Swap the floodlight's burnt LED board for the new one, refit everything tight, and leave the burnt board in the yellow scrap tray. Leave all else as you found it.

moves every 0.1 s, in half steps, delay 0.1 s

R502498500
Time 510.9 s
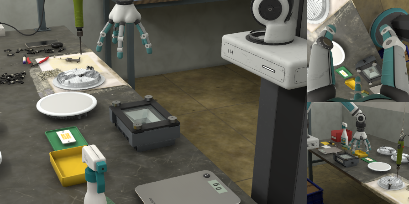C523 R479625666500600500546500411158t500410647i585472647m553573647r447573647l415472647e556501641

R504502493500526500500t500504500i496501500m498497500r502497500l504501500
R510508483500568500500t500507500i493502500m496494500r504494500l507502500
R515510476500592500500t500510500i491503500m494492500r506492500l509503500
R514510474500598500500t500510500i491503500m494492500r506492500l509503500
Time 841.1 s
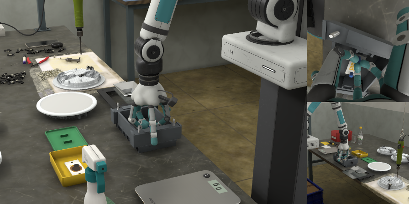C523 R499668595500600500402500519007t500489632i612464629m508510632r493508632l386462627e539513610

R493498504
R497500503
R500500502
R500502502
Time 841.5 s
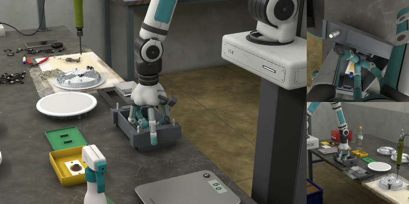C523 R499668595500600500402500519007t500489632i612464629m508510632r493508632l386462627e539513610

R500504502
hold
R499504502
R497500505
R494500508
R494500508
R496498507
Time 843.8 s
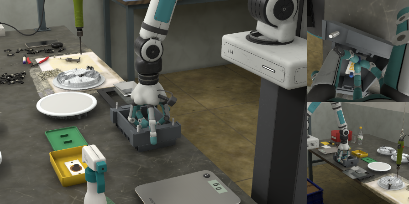C523 R499668596500600500402500519007t500489632i612464629m508510632r493508632l386462627e539513610

hold
R502504500
hold
R502504501
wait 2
R500504502
R501504504
hold
R502502501
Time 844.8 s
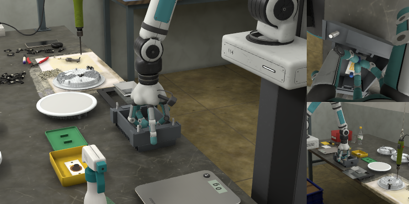C523 R499668596500600500402500518007t500489632i612464629m508510632r493508632l386462627e539513611

R505500503
hold
R507498502
R508498500
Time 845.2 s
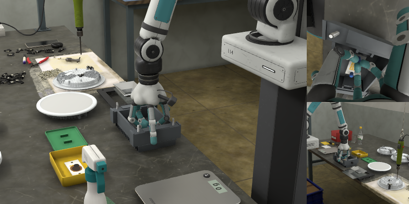C523 R499668596500600500402500518007t500489632i612464629m508510632r493508632l386462627e539513611

R509500502
R505502503
R503506503
hold
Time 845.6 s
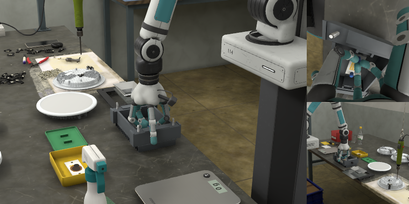C523 R499668596500600500402500518007t500490632i612464629m508511632r493509632l386462627e539512611

R501508504
R503506503
R505504503
R508502500
R510502500
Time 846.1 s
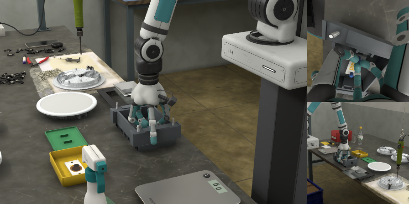C523 R499668596500600500402500518007t500489632i612464629m508510632r493509632l386462627e539513611

R512500499
R508500500
R502502501
hold
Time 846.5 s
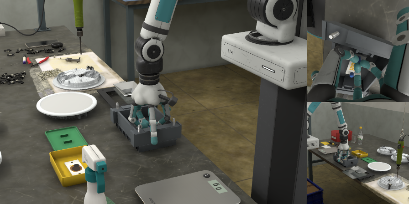C523 R499668596500600500402500519007t500490632i612464629m508511632r493509632l386462627e539512610

R500504502
hold
R502504500
R503502497
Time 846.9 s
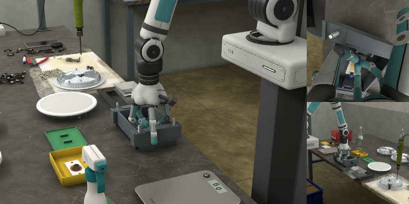C523 R499668596500600500402500518007t500490632i612464629m508511632r493509632l386462627e539513610

R505502495
R506500492
R504498493
R502500500
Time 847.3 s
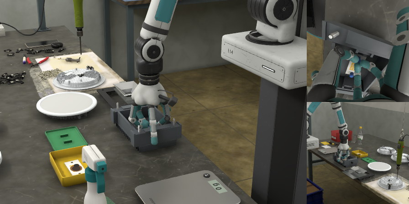C523 R499668595500600500402500519007t500490632i612464629m508511632r493509632l386462627e539513610

R499502504
hold
R500504502
hold
R500502500
R500502498
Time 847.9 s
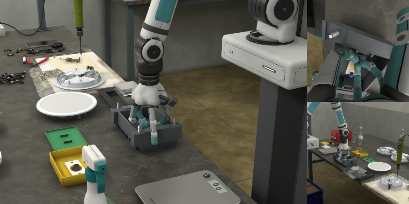C523 R499668595500600500402500519007t500490632i612464629m508511632r493509632l386462627e539513610

hold
hold
R500484498
R500468498
R500454500
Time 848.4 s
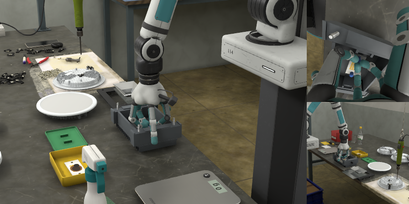C523 R499667595500600500402500519007t500490632i612464629m508511633r493509633l386462627e540512610

R502452501
R500452502
R500460500
R500476502
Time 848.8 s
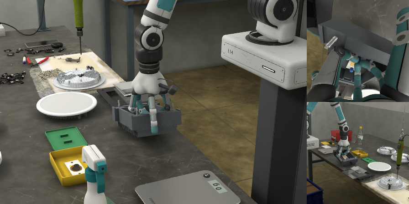C523 R499658595500600499402500518007t500490632i612464629m508511633r493508634l386462627e546507613

R500488502
hold
hold
hold
hold
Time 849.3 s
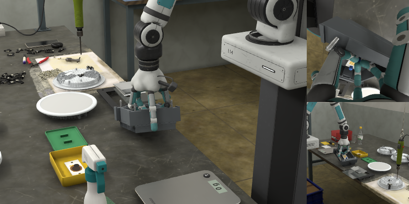C523 R499657595500600499402501518007t500490633i612464629m508511633r493509634l386462627e547506613

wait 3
R500500502
R500508502
R502510501
R501510504
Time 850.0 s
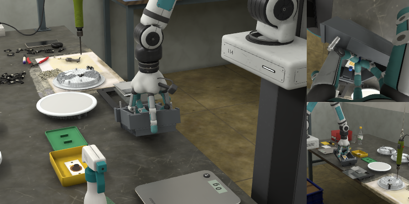C523 R499659594501600500402501518007t500490633i612464629m508511633r493509634l386462627e546507613

R501512504
R501512504
R500512502
R499514502
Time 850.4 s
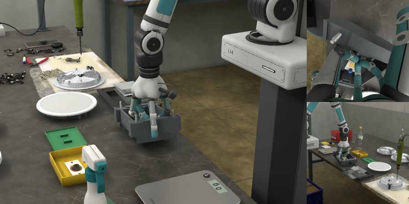C523 R499662595500600500402500519007t500490633i612464629m508510633r494509633l386462627e543509611

R501514504
R501512504
R501510504
R500506502
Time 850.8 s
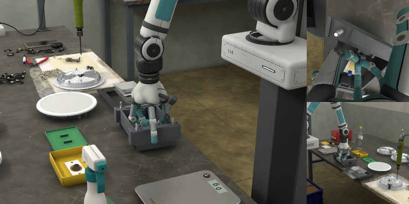C523 R499667595500600500402500519007t500489633i612464629m508510633r494508632l386462627e540512610

R500500502
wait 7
R500504502t500510492m493491492r506493493l499500499
Rt500501499m499499499r501499499l499500500
Rt500499500m500501500r500501500
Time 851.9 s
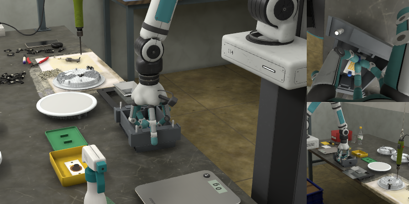C523 R499667595500600500402500519007t500489633i612464629m508510633r494508632l386462627e539513610

Rm501501500r499501500
Rt500499500l501500501
Rt500498501m501502501r499502501l500499500
Rt500495501m502503500r498503500
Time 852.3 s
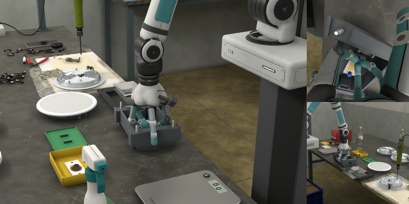C523 R499668595500600500402500519009t500488632i612464629m509511633r493509632l386463627e539513610

Rl500500501
Rt500496501m501501500
Rt500499500
R500490502m500500501
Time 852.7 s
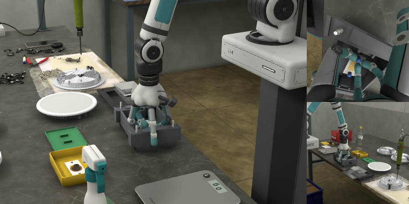C523 R499668595500600500402500519015t500484633i612464629m510512632r491512632l386462628e539513610

R500474502t500501500l499500499
R503458503r500501500l499500499
R502446501i501500500m499500500
R500442502l499500500
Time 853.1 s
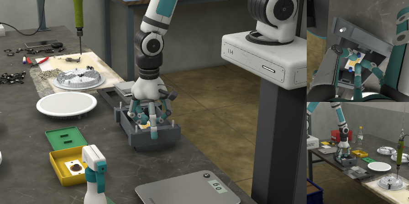C523 R499662595500600500402500519016t500484633i612464629m510513633r491512632l387463629e543510611

R500448502
R500462502
R500482502
hold
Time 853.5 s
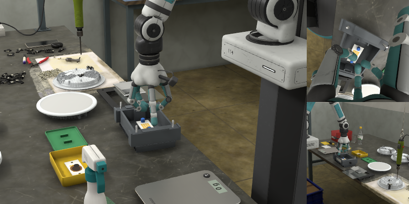C523 R499652595500600500402500519016t500484633i613463629m509513633r491513632l387463629e551504614

hold
R495492522500494500500t500499500m500501500r499501501
R488486546500490500500t500495500m503504500r497504501
R484488570500486500500t500492499m505507499r495507500
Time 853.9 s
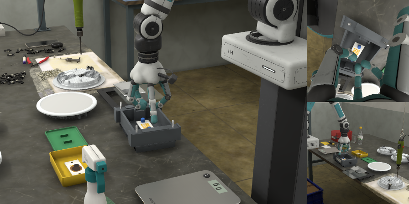C523 R498651598500600500401500516017t500484633i613463629m509513633r491513632l387463629e551504615

R480494587500482500500t500490500m506508500r494508500
R476496598500478500500t500489500m507509500r493509500
R474498603500478500500t500489503m507509503r493509503
R474498603500478502500t500489507m507510507r493510507
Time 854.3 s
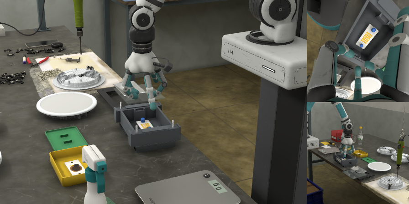C523 R493650617500600499400500501040t500471633i613463629m516522633r484522633l387463629e550503623

R474500603502478501500t500490509m507510510r493510510
R474500603502478500500t500491510m507510511r493510511
R474498603502478500500t500491507m507509508r493509508
R475498601502478501500t500490504m506509504r494509504
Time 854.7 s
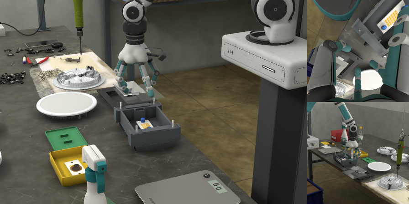C523 R487650639500600499401500484070t500458644i613463629m526535645r475535644l387463629e547505633

R476500598502478501500t500489501m506508501r494508501
R477500590502482500500
R480500581500484500500t500495500
R483504566500486502500
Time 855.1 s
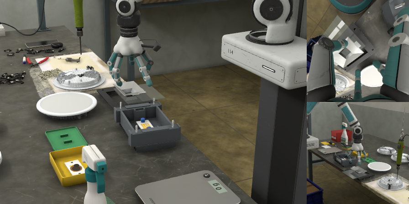C523 R481650660500600499405500470091t500447646i613463629m532543647r469543647l387463629e543508642

R488510552502488501500
R492516535502490500500
R496518519500494500500
R500512508
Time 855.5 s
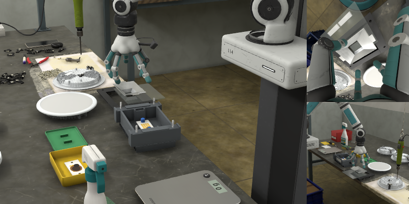C523 R479653670501600499408500461093t500445647i613463629m532544647r468544647l387463629e540512648

hold
R502498500
hold
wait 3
R503498497
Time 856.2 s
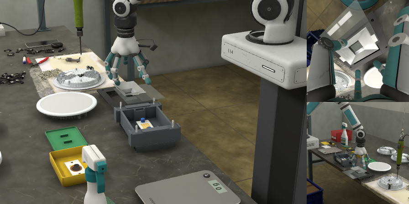C523 R479654671500600499408500461093t500445647i613463629m532544647r468544647l387463629e539513649

hold
hold
R502498500500498500500
hold
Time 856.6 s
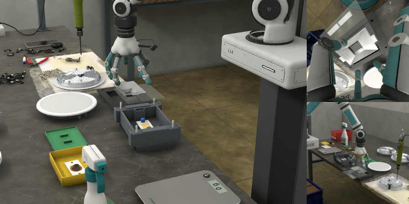C523 R479654671500600500408500461093t500445647i613463629m532544647r468544647l387463629e539513649

hold
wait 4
R502514501
R502528501
R502530501
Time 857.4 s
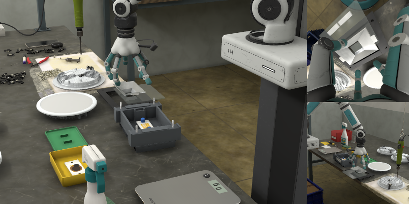C523 R479655671500600500408500460093t500445647i613463629m532544647r468544647l387463629e538513649

R502526501
R502520501
R502514500
R502506500
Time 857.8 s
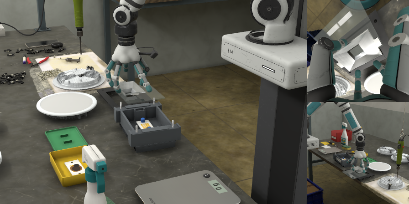C523 R479661671501600499408500460093t500445647i613463629m532544647r468544647l387463629e535517651

hold
hold
Rt500504500m498497500r502497500
Rt500507500m496494500r504494500
Rt500510500m494492500r506492500
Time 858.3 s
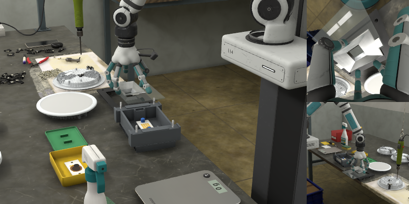C523 R479663671500600499408500460090t500447647i613463629m531543647r469543647l387463629e534517651

Rt500507498m496495499r503495499
R502500500t500503499i499500501m499499499r501498499l502501502
Rt500506499i496501504m497495499r503495499l504502504
Ri493502506l506502505
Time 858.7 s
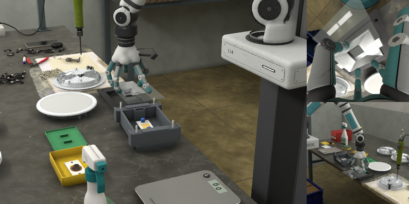C523 R479662671500600500408500460079t500453646i613464629m528539646r472539646l388463629e534517651

R502500500i493502506l506502505
Rt500506500i494502505m497495500r503495500l506502505
Rt500507498i494502505m496494499r504494499l506502505
Rl506502504
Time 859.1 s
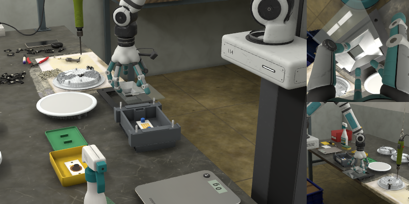C523 R479662671500600500408500460073t500456646i605466636m526537646r474536646l395466635e535517651

R504502499i497501502l506502504
Ri499500500r502495499l507502504
hold
Rm498494499l505502503
